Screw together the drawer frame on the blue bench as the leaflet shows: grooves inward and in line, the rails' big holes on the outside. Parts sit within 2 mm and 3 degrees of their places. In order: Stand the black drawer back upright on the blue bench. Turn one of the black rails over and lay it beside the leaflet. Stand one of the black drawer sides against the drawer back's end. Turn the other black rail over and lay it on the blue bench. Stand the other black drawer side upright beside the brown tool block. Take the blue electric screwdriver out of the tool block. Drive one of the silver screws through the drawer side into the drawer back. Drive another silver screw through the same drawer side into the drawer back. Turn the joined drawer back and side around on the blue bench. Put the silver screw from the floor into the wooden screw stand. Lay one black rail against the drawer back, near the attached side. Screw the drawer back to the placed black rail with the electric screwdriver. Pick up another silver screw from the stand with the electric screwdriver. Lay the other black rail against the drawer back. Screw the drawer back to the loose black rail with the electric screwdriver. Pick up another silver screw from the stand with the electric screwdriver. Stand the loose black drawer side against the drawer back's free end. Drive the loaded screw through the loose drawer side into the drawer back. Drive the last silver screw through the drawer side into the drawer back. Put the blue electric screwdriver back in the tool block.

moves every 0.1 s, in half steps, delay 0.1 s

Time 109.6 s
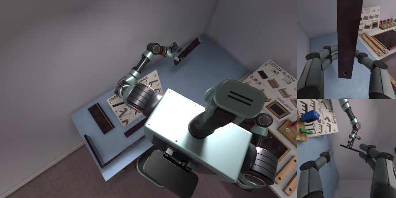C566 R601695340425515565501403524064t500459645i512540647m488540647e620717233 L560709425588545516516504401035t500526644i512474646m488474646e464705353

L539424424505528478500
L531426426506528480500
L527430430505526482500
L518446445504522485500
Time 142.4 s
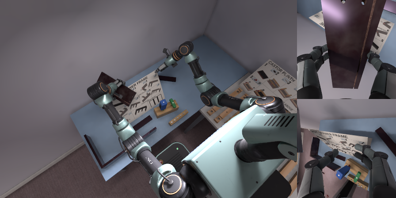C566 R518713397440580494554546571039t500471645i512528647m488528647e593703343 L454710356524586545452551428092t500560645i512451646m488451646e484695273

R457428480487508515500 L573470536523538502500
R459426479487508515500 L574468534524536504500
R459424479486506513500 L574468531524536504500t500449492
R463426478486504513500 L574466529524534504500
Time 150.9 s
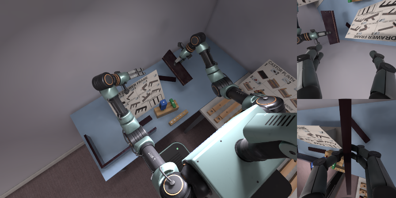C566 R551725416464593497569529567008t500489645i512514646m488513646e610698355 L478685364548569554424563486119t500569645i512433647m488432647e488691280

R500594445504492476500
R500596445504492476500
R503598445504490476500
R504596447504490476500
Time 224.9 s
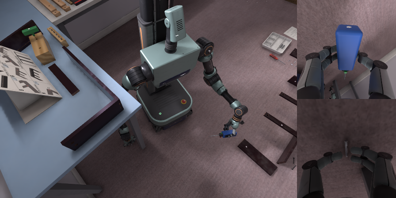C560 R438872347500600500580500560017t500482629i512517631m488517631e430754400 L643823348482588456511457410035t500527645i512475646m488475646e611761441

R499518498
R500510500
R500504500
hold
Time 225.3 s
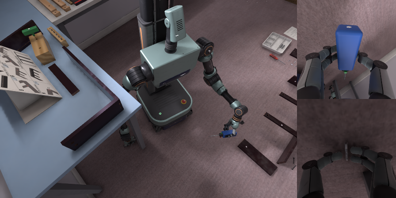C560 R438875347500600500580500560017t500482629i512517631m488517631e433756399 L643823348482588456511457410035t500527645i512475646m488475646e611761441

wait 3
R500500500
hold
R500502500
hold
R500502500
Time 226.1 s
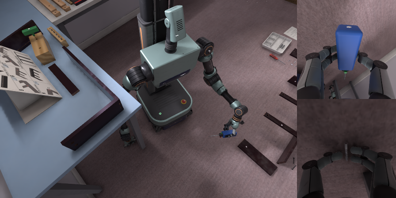C560 R438876347500600500580500560017t500482629i512517631m488517631e433757398 L643823348482588456511457410035t500527645i512475646m488475646e611761441

hold
hold
R500500500
hold
hold
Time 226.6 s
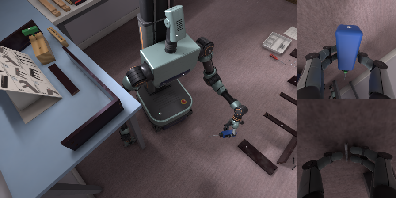C560 R438876347500600500580500560017t500482629i512517631m488517631e434757398 L643823348482588456511457410035t500527645i512475646m488475646e611761441

hold
Rt500506500i500495500m500495500
hold
Ri500495500m500495500
Rt500504500i500495500m500495500
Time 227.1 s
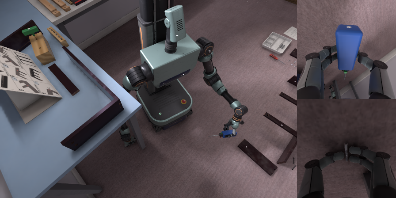C560 R438876347500600500580500560009t500487629i512513631m488513631e434757398 L643823348482588456511457410035t500527645i512475646m488475646e611761441

Rt500503500i500495500m500495500
Rt500503500i500495500m500495500
Rt500504500i500495500m500495500
Rt500499499i500499499m500499499
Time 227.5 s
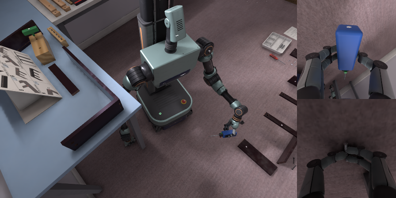C560 R438876347500600500580500560001t500490630i512508631m488508631e434757398 L643823348482588456511457410035t500527645i512475646m488475646e611761441

R498502501t500501498i500498498m500498498
R498502501t500503497i500497498m500498498 Li500531487
Ri500498499
hold
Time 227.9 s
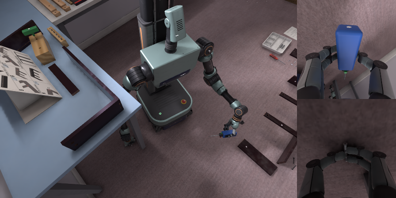C560 R438876347500600500580500560001t500489629i512508630m488507630e434757398 L643823348482588456511457410035t500527645i512475646m488475646e611761441

hold
R500500500
hold
hold
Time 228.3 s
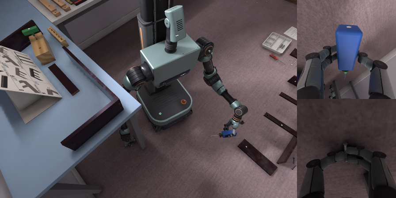C560 R438876347500600500580500560001t500490629i512508631m488508630e434757398 L643823348482588456511457410035t500527645i512475646m488475646e611761441

R500502500
hold
hold
R500500500
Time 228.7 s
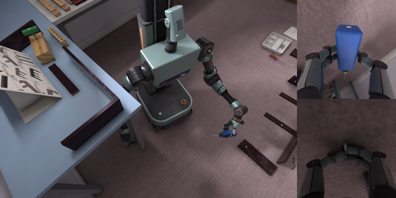C560 R438876347500600500580500560001t500490629i512508631m488508630e434757398 L643823348482588456511457410035t500527645i512475646m488475646e611761441

hold
hold
hold
hold
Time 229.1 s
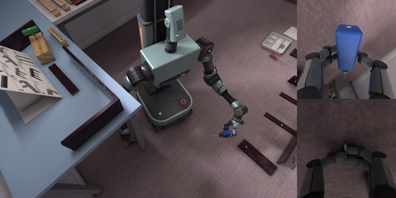C560 R438876347500600500580500560001t500490629i512508631m488508630e434757398 L643823348482588456511457410035t500527645i512475646m488475646e611761441

hold
hold
R500502500
hold
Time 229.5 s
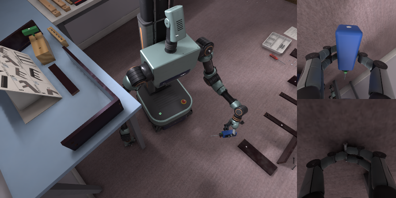C560 R438876347500600500580500560001t500490629i512508631m488508630e434757398 L643823348482588456511457410035t500527645i512475646m488475646e611761441

hold
hold
R500492500
R503484501
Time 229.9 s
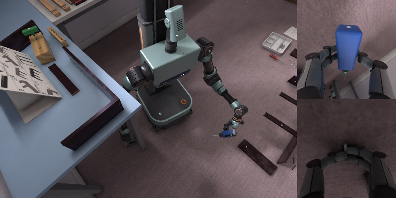C560 R438876347500600500580500560001t500490629i512508631m488508630e434757398 L643823348482588456511457410035t500527645i512475646m488475646e611761441

R500480500
R500480500
R500480500
R501480502
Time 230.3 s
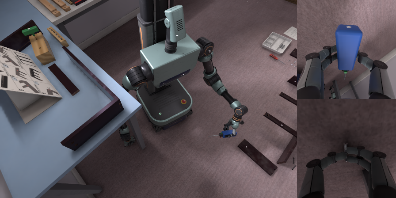C560 R438873347500600500580500560000t500490629i512508631m488508631e431755399 L643823348482588456511457410035t500527645i512475646m488475646e611761441

R500480500t500502499i500497498m500497498
R500478500
R500474500
R500472500
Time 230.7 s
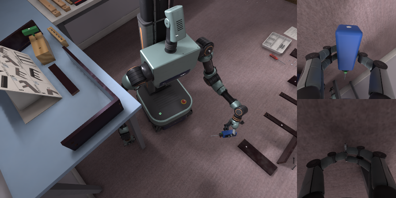C560 R438868347500600500580500560000t500490629i512508631m488508631e428753401 L643823348482588456511457410035t500527645i512475646m488475646e611761441

R500480500
hold
hold
hold
R500492500
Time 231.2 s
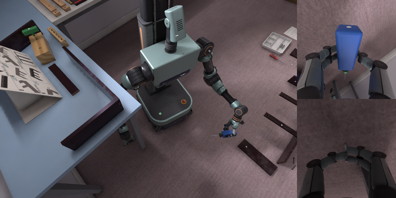C560 R438865347500600500580500560000t500490629i512508631m488508631e425751402 L643823348482588456511457410035t500527645i512475646m488475646e611761441

R499484503
R495476510
R492470521
R484470541498500501500
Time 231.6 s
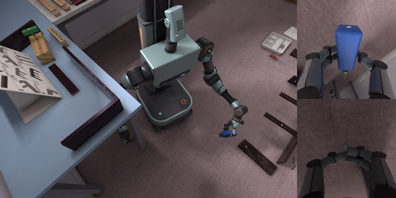C560 R437862348500600500580500560000t500490629i512508631m488508631e423749403 L643823348482588456511457410035t500527645i512475646m488475646e611761441

R478474555497500499500
R475478565497500499500
R475478567497500499500
R475480565497500499500
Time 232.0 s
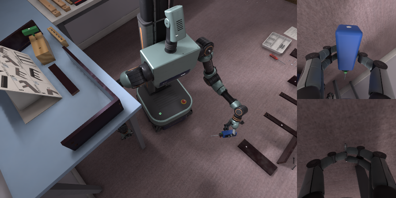C560 R433857360500600499580501560000t500490629i512508631m488508631e415740409 L643823348482588456511457410035t500527645i512475646m488475646e611761441

R477482560497498499500
R483486545
R489490531
hold
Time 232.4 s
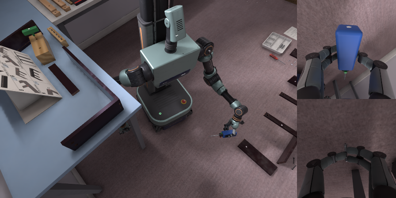C560 R429854371501600497579501561000t500490629i512508631m488508631e409732414 L643823348482588456511457410035t500527645i512475646m488475646e611761441

hold
R500500500
hold
hold
R500498500 B500500495
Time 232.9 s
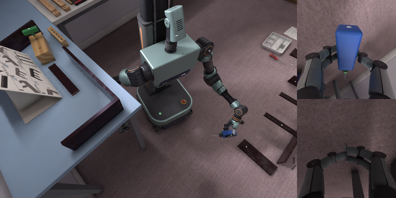C560 R429854372501600497579501561000t500490629i512508631m488508631e408730415 L643823348482588456511457410035t500527645i512475646m488475646e611761441

Rt500501500i500496497 B499499486
B499498474
B499497464
B499496454
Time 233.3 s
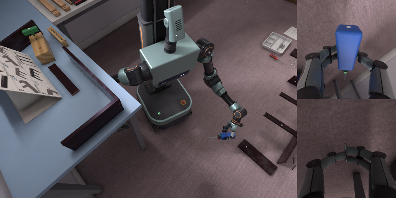C560 R426853375501600497581501558001t500490629i512508630m488508630e407730419 L639823344480588456508457410035t500527645i512475646m488474646e611761437

B498495445
B497495437
B497495430
B497494424
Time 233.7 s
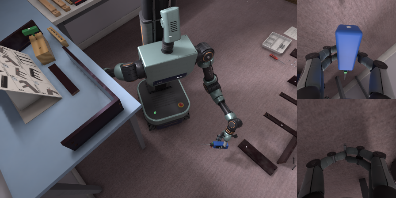C560 R414853393500600497590501543000t500489630i512507630m488507630e403730436 L618823324473588461492457410035t500527645i512475646m488475646e607761423

Rt500503498i500498499m500499500 B497494421
B496494418
B496494416
B497493417
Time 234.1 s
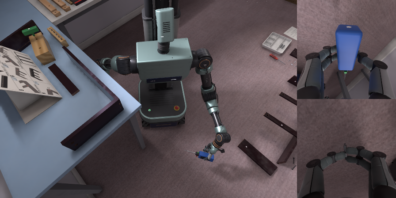C560 R403853419500600497598501521000t500489630i512507630m488507630e403730463 L586823304464588468471457414035t500527645i512475646m488475646e599761404

B497493418
B497494421
B497495426
B497495432
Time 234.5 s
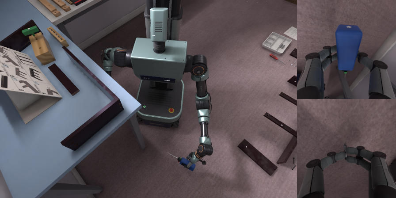C560 R398853446499600497600501497000t500489630i512507630m488507630e409730490 L550823293458588477452457423035t500527645i512475646m488475646e585761386

B498495440
B498495447
B498496455
B498497465
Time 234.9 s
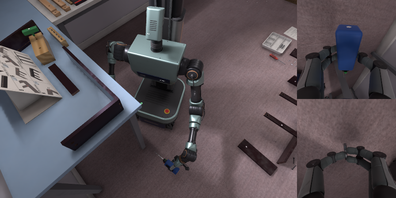C560 R399853467499600497598501480001t500489630i512507630m488507630e417730509 L522823290455588485440457433035t500527645i512475646m488475646e572761375

Rt500504497i500498500 B499499476
B500500487
hold
hold
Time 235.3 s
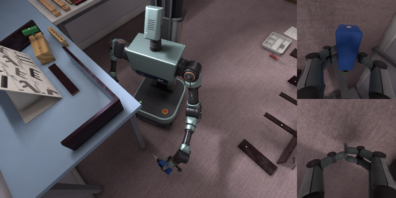C560 R401853474498600497597501474000t500490630i512508631m488507630e422730516 L512823290454588487436457437035t500527645i512475646m488475646e566761371

hold
hold
R500496500 L500494500
R500492500e500492500 L500490500e500492500
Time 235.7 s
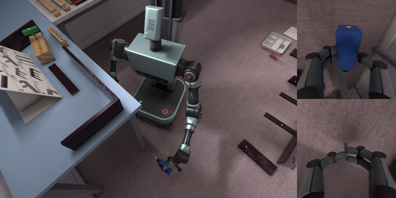C560 R401853474498600498597501475001t500490630i512508631m488507630e422730516 L513823290454588487436457437035t500527645i512475646m488475646e566761371

R500484500e500486500 L500482500e500484500
R500476500e502478499 L500472500e500476500
R500470500e502470499 L501466502e500468500
R501460502e502462499 L503458501e500460500
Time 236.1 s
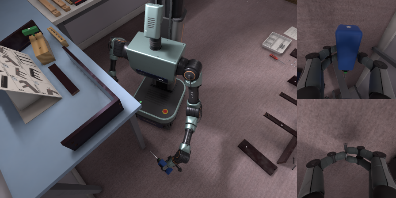C560 R401850474498600498597501475001t500490630i512508631m488507630e422728516 L512819290454588487436457437035t500527645i512475646m488475646e566758371

R501454502e500456500 L502452499e502456499
R500448500e495450504 L500446500e502456499
R500444500e491446505 L500440500e504456501
R500448500e492448502 L501446502e504458501
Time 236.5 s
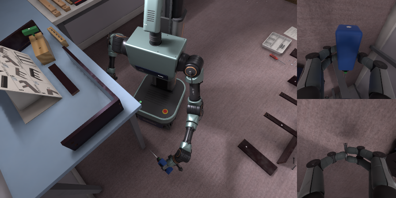C560 R400840474498600498597501475001t500490630i512508631m488507631e422718517 L512809290454588487436457437035t500527645i512475646m488475646e567749371

R500458500e500460500 L503456501e500458500
R500456500e500458500 L500454500e500456500
R500458500e502460499 L500456500e500456500
R500456500e502458499 L500454500e500458500
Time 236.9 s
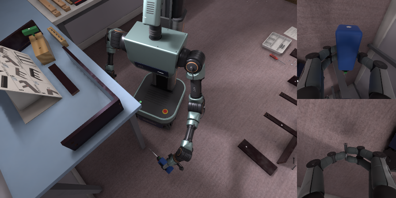C560 R400831474498600498597501475001t500490630i512508631m488507631e421708517 L513801290454588487436457436035t500527645i512475646m488475646e567740371

R500456500e500458500 L501454502e500456500
R500452500e498454501 L500450500t500460479m500532487e502456499
R500456500e500458500 L502454499e500456500
R502458499e502460499 L502456499e500456500
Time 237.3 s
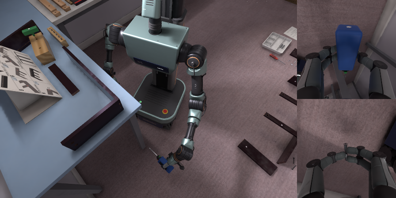C560 R400821474498600498597501475001t500490630i512508631m488507631e421699517 L512790290454588487436457436035t500527645i512475646m488474646e567731371

R502456499e500458500 L501454502e500458500
R500454500e500456500 L501452502e500458500
R501458502e502458499 L501454502e500456500
R501456502e500456500 L502452499e500456500
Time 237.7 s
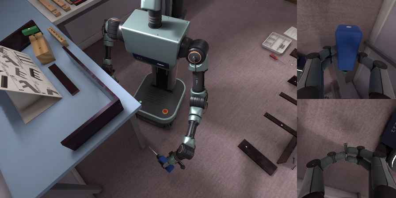C560 R400812474498600498597501475001t500490630i512508631m488507631e421690517 L513781290454588487436457436035t500526645i512474646m488474646e567722371

R500456500e500456500 L500452500e500456500
R500456500e500458500 L500454500e500456500
R500456500e500458500 L501454502e500456500
R500454500t500504497i500496498m500499500e498456501 L503452501e502456499
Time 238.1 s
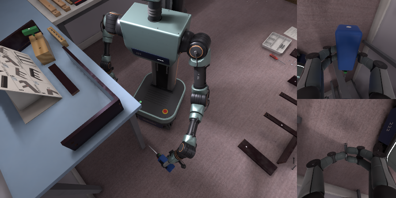C560 R401803474498600498597501475001t500490630i512508631m488507631e421681517 L512772290454588487436457437035t500526645i512474646m488474646e567713371

R500456500e500456500 L503454501e502456499
R501456502e502458499 L500454500e500456500
R501456502e502458499 L500454500e500456500
R500452500e498454501 L500448500e500454500
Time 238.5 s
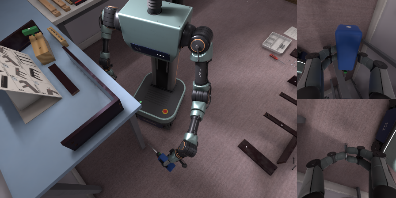C560 R400794474498600498597501475001t500490629i512508631m488508631e421672517 L513763290454588487436457436035t500526645i512474646m488474646e567704371

R500456500e500458500 L503454501e500456500
R502456499e500458500 L503454501e500456500
R503456501e502458499 L503454501e500456500
R501456502e500458500 L501454502e500458500
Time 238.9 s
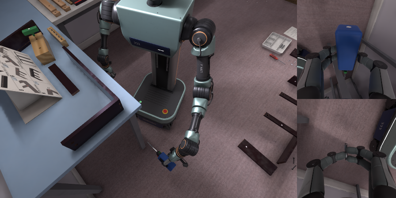C560 R401785474498600498597501475001t500490629i512508631m488508631e421663517 L513754290454588487436457437035t500526645i512474646m488474646e567695371

R501456502e500456500 L501454502e500458500
R500454500e500456500 L500452500e500456500
R500458500e504460499 L500454500e500456500
R500466500e507466496 L500462500e497456499
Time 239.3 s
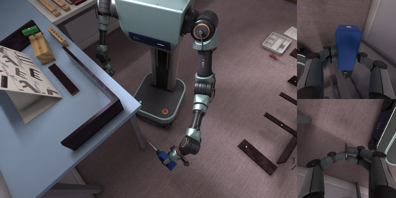C560 R401777474498600498597501475001t500490629i512508631m488508631e421654517 L513746290454588487436457436035t500526645i512474646m488474646e567686371

R501474502e509474495 L501472502e498464501
R501482502e506482498 L503478501e498476501
R501488502 L503486501
R500494500
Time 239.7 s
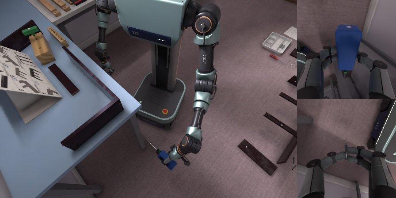C560 R400771474498600497597501475001t500490629i512508631m488508631e423648516 L513740290454588487436457436035t500526645i512474646m488474646e566678371

hold
hold
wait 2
R503494501 L501492502
R503488501e500490500 L501486502e500490500
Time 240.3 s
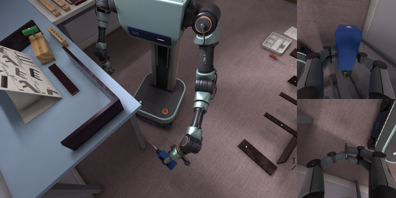C560 R400771474498600498597501475001t500490629i512508631m488508631e422648516 L513740290454588487436457436035t500526645i512474646m488474646e566678371

R500482500e502482499 L500478500e500480500
R500474500t500503499m500497499e501476497 L500470500e499472498
R501468502e502468499 L501466502e500468500
R501462502e500462500 L503460501e500462500
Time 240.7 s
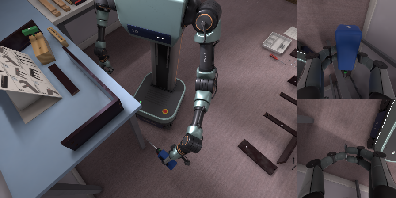C560 R400767474498600498597501475001t500490629i512508631m488508631e422644516 L512737290454588487436457436035t500526645i512474646m488474646e566675371

R501454502e498456501 L503452501e502458499
R500448500e494450502 L503446501e502456499
R501444502t500505497i500496498e493446504 L501442502e503456501
R501448502e494448502 L500444500e502456499
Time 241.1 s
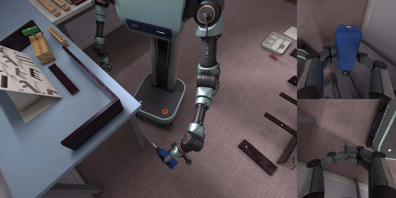C560 R400759474498600498597501475000t500489630i512507631m488507631e422635517 L513728290454588487436457437035t500526645i512474646m488474646e567667371

R502454499e500456500 L500450500e500456500
R502456499e500456500 L503452501e500456500
R500454500e500456500 L503452501e500456500
R500454500e500456500 L503454501e500456500
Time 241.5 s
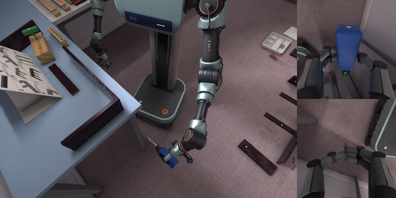C560 R401749474498600498597501475000t500490630i512507631m488507631e421625517 L512718290454588487436457437035t500526645i512474646m488474646e567657371

R500456500e500456500 L501454502e500456500
R501458502e502458499 L501454502e500458500
R501456502e500458500 L501454502e500458500
R501456502e500456500 L501454502e500456500
